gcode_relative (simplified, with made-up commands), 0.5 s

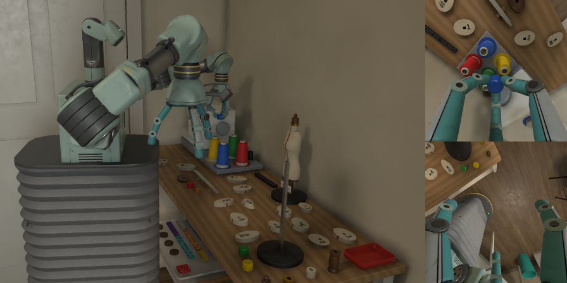R 278 -419 398, 0 0 -100, -71 -71 0, 142, tips 0 -82 147, 71 41 147, -71 41 147. L 492 465 246, -1 -1 -100, -100 -1 1, 23, tips 0 18 146, 17 -10 146, -17 -10 146. Base. Camera 206 -1383 696, 13 95 -29, 99 -13 3

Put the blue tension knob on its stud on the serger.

T1 G91 G1 X0.0 Y0.4 Z0.1
T2 G91 G1 X-14.2 Y104.9 Z31.5 A-0.2 B-0.3 C18.5 S7.9
